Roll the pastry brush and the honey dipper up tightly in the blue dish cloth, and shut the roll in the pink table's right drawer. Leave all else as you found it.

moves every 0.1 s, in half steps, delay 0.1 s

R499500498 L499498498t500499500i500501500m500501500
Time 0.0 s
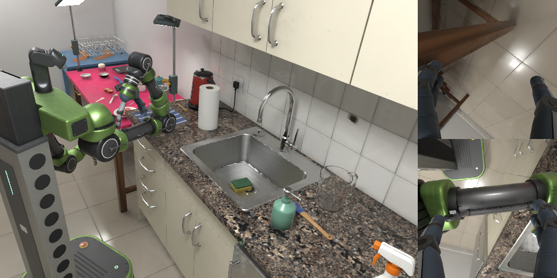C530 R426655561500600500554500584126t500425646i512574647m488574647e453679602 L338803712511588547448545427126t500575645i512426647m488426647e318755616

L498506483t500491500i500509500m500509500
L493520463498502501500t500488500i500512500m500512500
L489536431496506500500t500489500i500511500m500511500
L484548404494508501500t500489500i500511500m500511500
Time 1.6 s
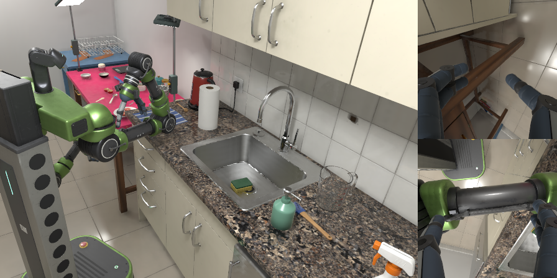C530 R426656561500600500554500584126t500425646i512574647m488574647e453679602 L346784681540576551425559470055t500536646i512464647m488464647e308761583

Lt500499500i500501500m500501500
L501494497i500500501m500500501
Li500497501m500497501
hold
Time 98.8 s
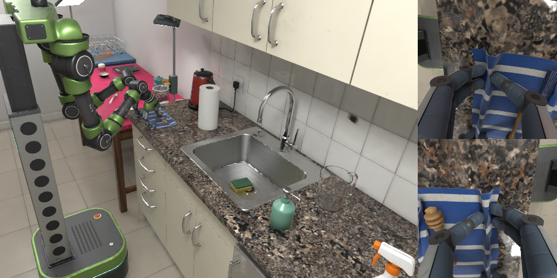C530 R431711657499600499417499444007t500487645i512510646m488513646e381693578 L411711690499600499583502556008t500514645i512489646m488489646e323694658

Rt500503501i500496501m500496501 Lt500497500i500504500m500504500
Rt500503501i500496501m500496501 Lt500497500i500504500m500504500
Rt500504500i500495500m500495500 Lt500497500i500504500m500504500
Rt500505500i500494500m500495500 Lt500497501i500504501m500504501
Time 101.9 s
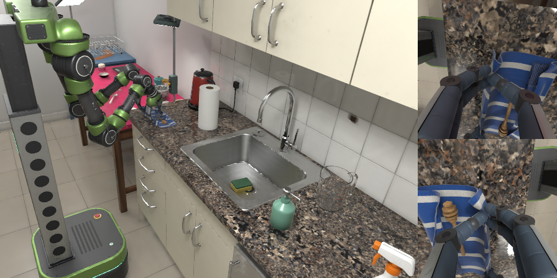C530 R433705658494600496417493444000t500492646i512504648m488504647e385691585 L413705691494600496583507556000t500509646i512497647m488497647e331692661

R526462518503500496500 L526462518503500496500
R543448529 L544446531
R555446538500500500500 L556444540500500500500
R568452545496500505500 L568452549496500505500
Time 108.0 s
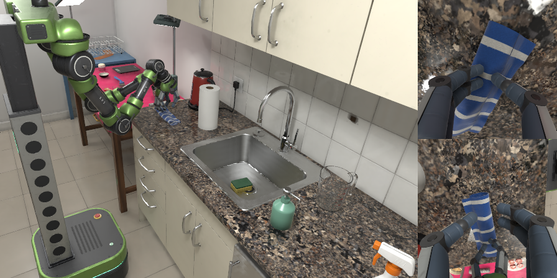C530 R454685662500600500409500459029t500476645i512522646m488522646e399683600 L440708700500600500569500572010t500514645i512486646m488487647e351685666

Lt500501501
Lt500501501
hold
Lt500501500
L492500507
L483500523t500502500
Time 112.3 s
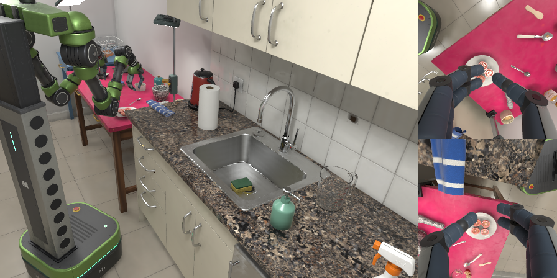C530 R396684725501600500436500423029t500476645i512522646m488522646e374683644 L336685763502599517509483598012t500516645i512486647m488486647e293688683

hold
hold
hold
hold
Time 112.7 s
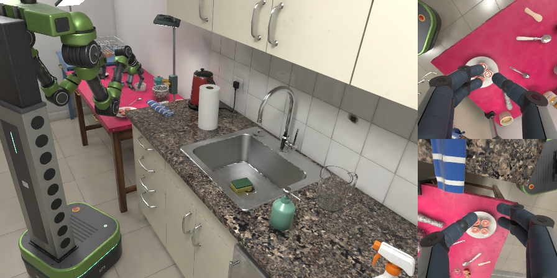C530 R397685725500600500436500423029t500476645i512522646m488522646e374683645 L337684763501598517508483598012t500516645i512486647m488486647e293688684

R498498496 L493504499497496495500t500507500i500493500m500493500
R503498494 L489512497497492490500t500510500i500490500m500490500
R508498489500502500500 L480524497492484481500
R509498484500504500500 L470532496490478474500t500505500
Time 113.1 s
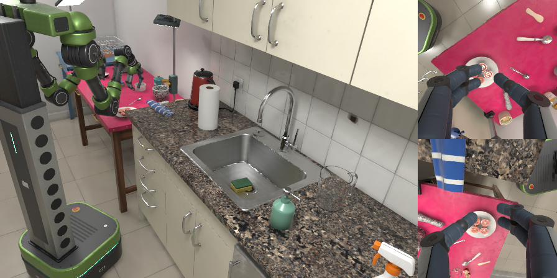C530 R396684725500600500436500423029t500476645i512522646m488522646e374683645 L335685763503599516506484598021t500520645i512482647m488482647e292688683

R512496480500506500500 L462540498487472468500
R512496475502506499500 L460544497486470466500
R516494471502506499500 L460546497485470465500
R520494466502508499500 L460546497485470465500
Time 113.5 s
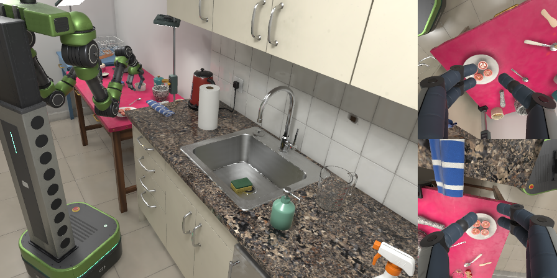C530 R398684722500600500434500425029t500476645i512522646m488522646e375683643 L330691763517598511491490599032t500525645i512477647m488476647e287690680

R525494462500508500500 L460546497485468465500
R525494459500510500500 L459546495485468465500
R525494459500510500500 L460546497485468465500
R525494459502510499500 L459548495485470465500
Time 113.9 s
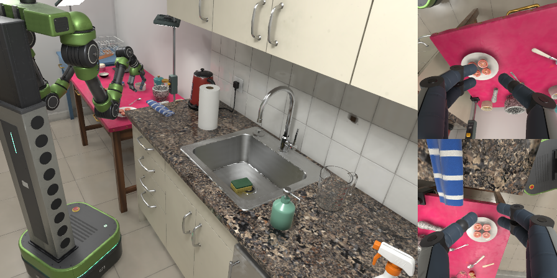C530 R401683717501600501431501428029t500476645i512522646m488522646e375685640 L325699763534594507473503596032t500525645i512476647m488476647e280692675

R525494459502510499500 L460548497487470464500
R524492457500510500500 L460548494487470464500
R525492459500510500500 L460548494485468465500
R525494459500510500500 L460546494485468465500
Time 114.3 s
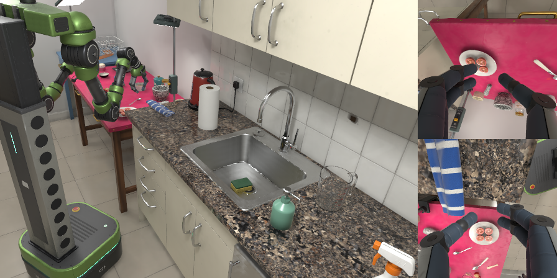C530 R405683711501600502427502432029t500476645i512522646m488522646e376686637 L318707763551586507459517590032t500525645i512476647m488476647e275694668

R525494459501510497500 L461546496485468465500
R525494459501510497500 L460548494485470465500
R524492457502508499500 L460548494485470465500
R524494457500508500500 L460548494485470465500
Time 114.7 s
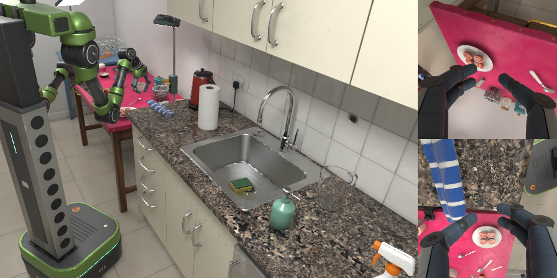C530 R409682704502600502423503436029t500476645i512522646m488522646e377687634 L313714762566574510449534579032t500525645i512476647m488476647e273694662

R527494458500510500500 L460548494485468465500
R525494459500510500500 L461548496486468466500
R525494459500510500500 L460548494486468466500
R524494457500510500500 L460548494486470466500
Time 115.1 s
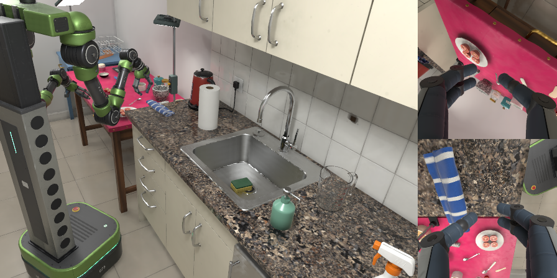C530 R414681698502600502420503440029t500476645i512522646m488522646e378688631 L306722762577561516445551566032t500525645i512476647m488476647e272694656

R525492459502510499500 L460548494487470464500
R525492459502510499500 L462550493487470464500
R525492459502510499500 L463548495485468465500
R525494459499510498500 L463548495485468465500
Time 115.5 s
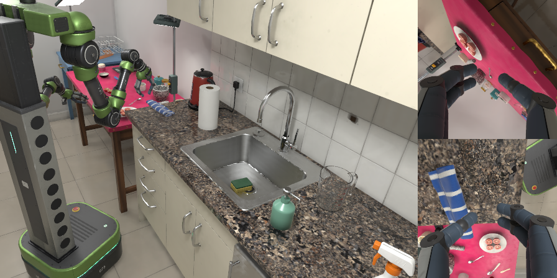C530 R418680691502600503417503444029t500476645i512522646m488522646e379689628 L300730762585547526447567552032t500525645i512476647m488476647e272694652

R524494457499510498500 L463548495485468465500
R524494457500508500500 L462548493485470465500
R525494459502508499500 L462548493485470465500
R525494459502510499500 L462548493485470465500
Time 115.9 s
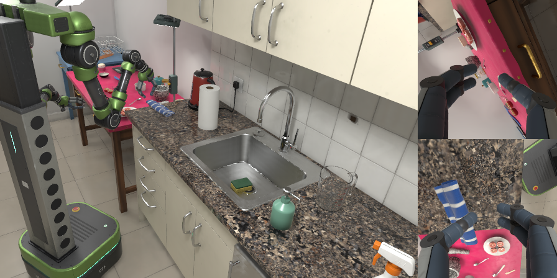C530 R422679685503600503414504449029t500476645i512522646m488522646e380690625 L295737761587532537454581537032t500525645i512476647m488476647e273694650

R525494459502510499500 L465548494485468465500
R525494459500510500500 L463548495486468466500
R525494459500510500500 L465548494485468465500
R524494460500510500500 L463548495485470465500
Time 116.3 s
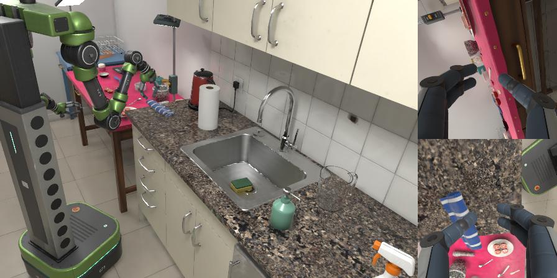C530 R426678678503600504412504454029t500476645i512522646m488522646e381691622 L289745761584519550466591523032t500525645i512476647m488476647e274694651

R519494464499508498500 L465548494485470465500
R518494470499506498500 L465548494485470465500
R513496474499506498500 L465548494486470466500
R514496479 L465546494484470467500
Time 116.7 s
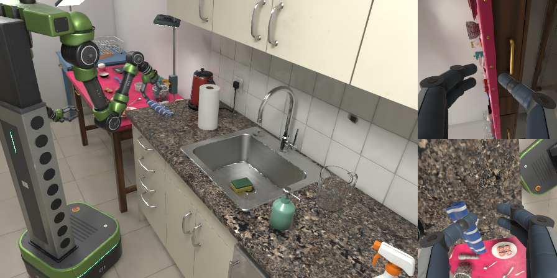C530 R429677673503600503409504458029t500476645i512522646m488522646e382691621 L283753761577508563482598510032t500525645i512476647m488476647e274694652

R509498484502504499500 L472538495487474473500
R507498487 L479528495491480480500
L486516496495488487500
hold
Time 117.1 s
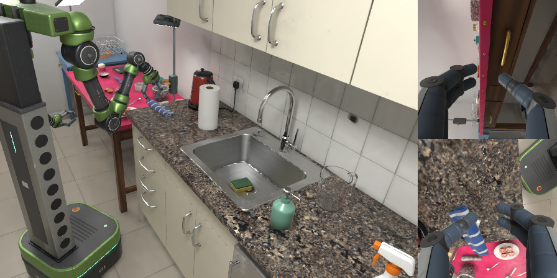C530 R431677670504600504408505460029t500476645i512522646m488522646e382691619 L278759761568501573498600501032t500525645i512476647m488476647e273694655

hold
R499498498
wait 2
R499504498 L500502500
R499514498e501514502 L500514500e500516500
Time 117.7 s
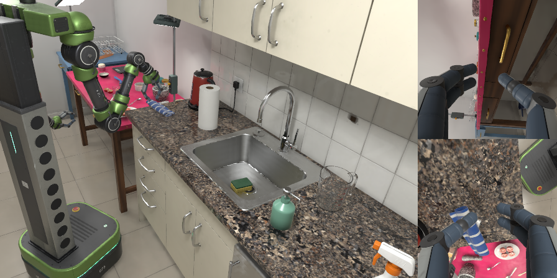C530 R431677669504600504408505460029t500476645i512522646m488522646e382691619 L277760760566500575501600500032t500525645i512476647m488476647e273694655

R499526498e501526502 L499526498e500528500
R499530498e503532505 L501530497e501534497
R499520498 L501520497
hold
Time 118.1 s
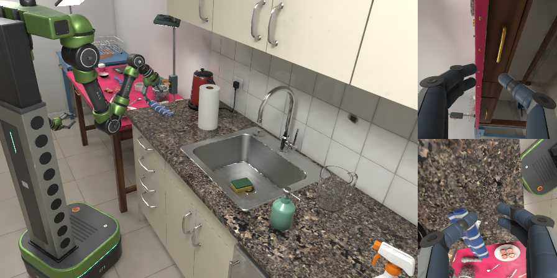C530 R431680670504600504408505460029t500476645i512522646m488522646e382694619 L277763761566500575501600500032t500525645i512476647m488476647e273698655

hold
L499500498
hold
hold
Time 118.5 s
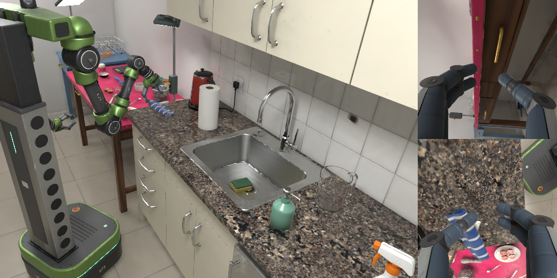C530 R431681669504600504408505460029t500476645i512522646m488522646e382696619 L277765760566500575501600500032t500525645i512476647m488476647e273699655

L515506515
R501500497 L532512530
L556520552
L573528567
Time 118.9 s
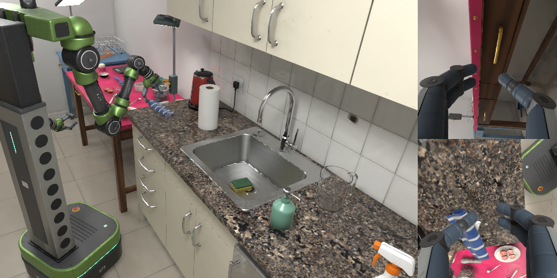C530 R431681669504600504408505460029t500476645i512522646m488522646e382696619 L280766763566500575500600500032t500525645i512476647m488476647e272699656

L584532575499502503500
L585532577
L577524565
L565516551
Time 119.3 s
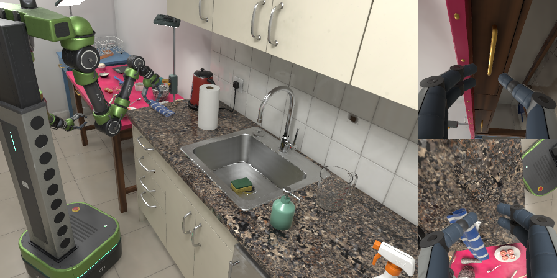C530 R431682670504600504408505460029t500476645i512522646m488522646e382696619 L293771775567500574500600500032t500525645i512476647m488476647e269698667

L551508538
L541502530
L537500526
L535500522
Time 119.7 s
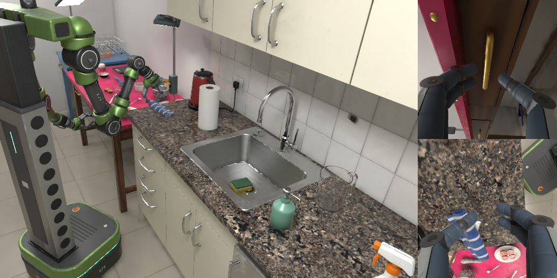C530 R431682669504600504408505460029t500476645i512522646m488522646e382696619 L302773782567500574499600500032t500525645i512476647m488476647e270697676

L531500519
L526500513
L515498510
hold
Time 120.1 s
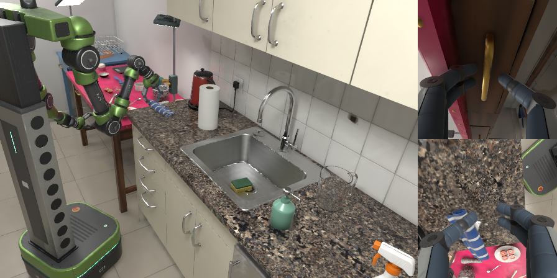C530 R431682669504600504408505460029t500476645i512522646m488522646e382696619 L307773785567500574499600500032t500525645i512476647m488476647e271696680

hold
hold
Lt500496500i500505500m500504500
Lt500495500i500506500m500505500
Lm500505500
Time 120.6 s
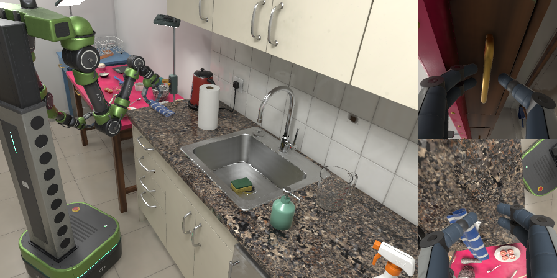C530 R431682669504600504408505460029t500476645i512522646m488522646e382696619 L307773785567500574499600500029t500524645i512478647m488477647e271696681

Lt500495500i500506500m500505500
Lt500495500i500506500m500505500
Li500506500m500505500
Lt500495500i500506500m500505500
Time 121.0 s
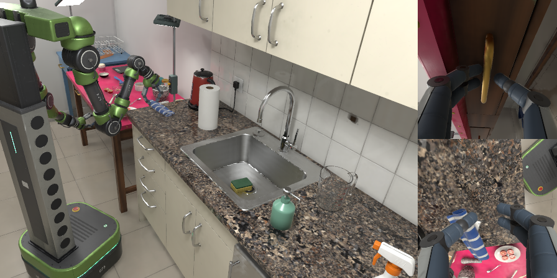C530 R431682669504600504408505460029t500476645i512522646m488522646e382696619 L307773785567501574499600500017t500518645i512485647m488483647e271696681

Lt500495500i500506500m500505500
Li500506500m500505500
Lt500495500i500506499m500505500
Lt500495500i500505499m500501499
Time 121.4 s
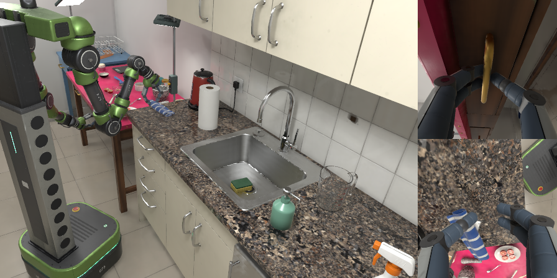C530 R431682669504600504408505460029t500476645i512522646m488522646e382696619 L307773785567500574499600500006t500513645i512492647m488488647e271696681

Lt500495500m500500499
Lt500495500i500501500
Lt500496498i500504498m500505498
Lt500488493i500511494m500514495
Lt500480487i500519490m500521491
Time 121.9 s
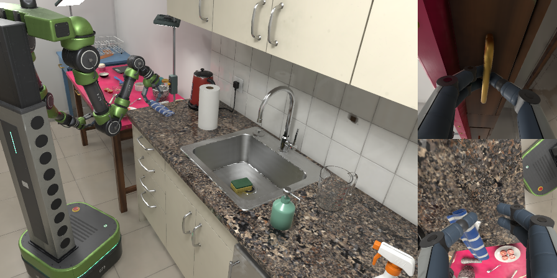C530 R431682669504600504408505460029t500476645i512522646m488522646e382696619 L307773786567501574499600500000t500508646i512494647m488488647e271696681

Lt500478486i500519490m500521490
L497498495m500519491
hold
Lt500481489m500516492
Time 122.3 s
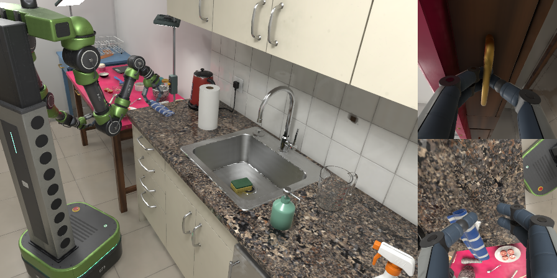C530 R432682670504600504408505460029t500476645i512522646m488522646e382696619 L308773786567501574499600500000t500504643i512499644m488494645e272695682

hold
L491498491
L486498487
L472498479
L454498466
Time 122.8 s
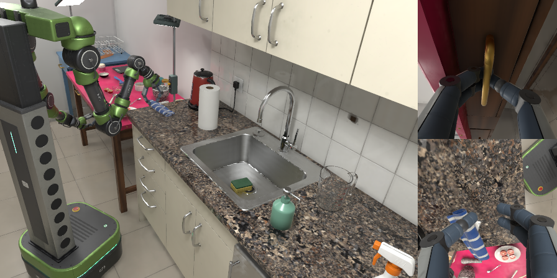C530 R432682670504600504408505460029t500476645i512522646m488522646e382696619 L308773786567500574499600500000t500505643i512500644m488494645e272696681

L430498452
L410498435
L393498426
L385498419
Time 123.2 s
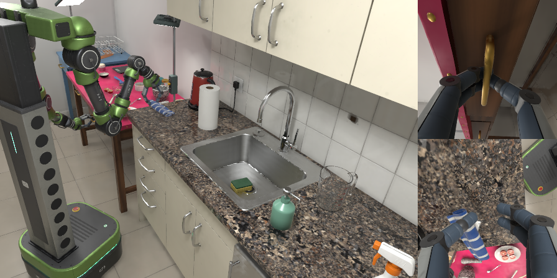C530 R431682670504600504408505460029t500476645i512522646m488522646e382696619 L300773781567501574499600500000t500505643i512500644m488494645e270697675

L382498417
L381498415
L381498415
L382498414
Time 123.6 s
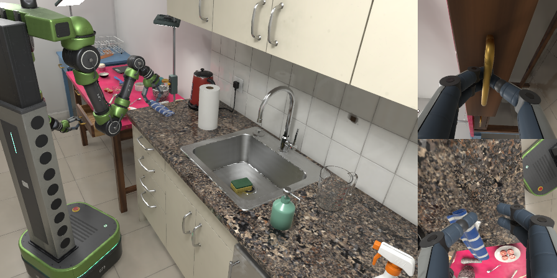C530 R431682670504600504408505460029t500476645i512522646m488522646e382696619 L282773770567501574499600500000t500505643i512500644m488494645e268698667

L383498416
L387498418
L397498424m500516491
L411496433
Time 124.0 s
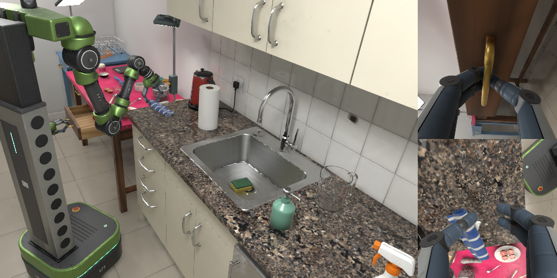C530 R431682670504600504408505460029t500476645i512522646m488522646e382696619 L264773758567501574499600500000t500505643i512500644m488494645e266698664

L431496444
L449496457
L468496470
L480498479
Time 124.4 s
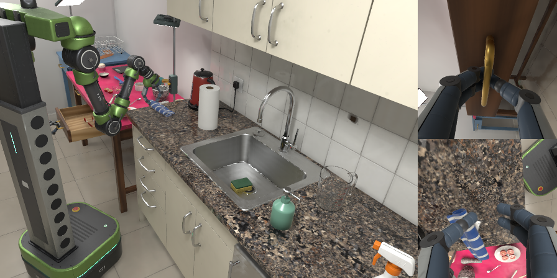C530 R431682670504600504408505460029t500476645i512522646m488522646e382696619 L252773750567501574499600500000t500505643i512500644m488494645e263698664

hold
hold
hold
Lt500481489
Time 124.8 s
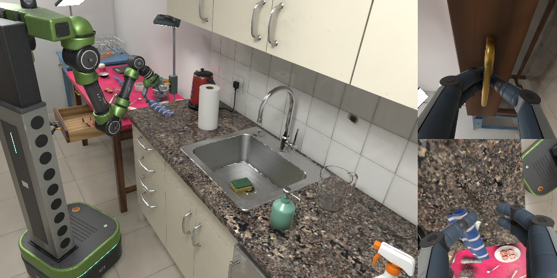C530 R431682670504600504408505460029t500476645i512522646m488522646e382696619 L250773749567500574499600500000t500504643i512500644m488494645e262698665

Lt500486493i500511495m500512494
Lt500495498i500504498m500504498
Lt500501500i500499500m500499500
Lt500502500i500498500m500498500
Lt500503499i500497499m500497499
Lt500503499i500497499m500497499
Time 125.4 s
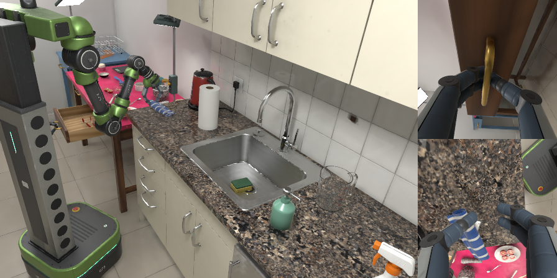C530 R431682669504600504408505460029t500476645i512522646m488522646e382696619 L250773748567500574499600500000t500508644i512497645m488491646e262698665

Lt500513500i500483500m500488499
L498498496t500517501i500479501m500485500
Li500479501m500488501
Lt500506501i500491501m500495501
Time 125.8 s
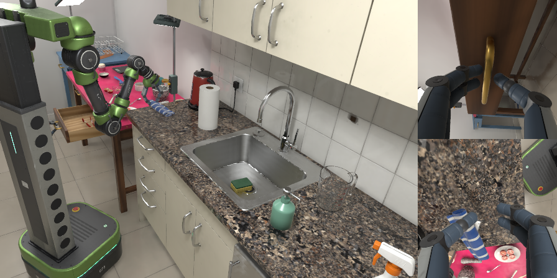C530 R431682670504600504408505460029t500476645i512522646m488522646e382696619 L250773748567501574499600500024t500521644i512481645m488480646e262698664

Lt500500501i500499501m500500501
Lt500498501i500503501
hold
hold
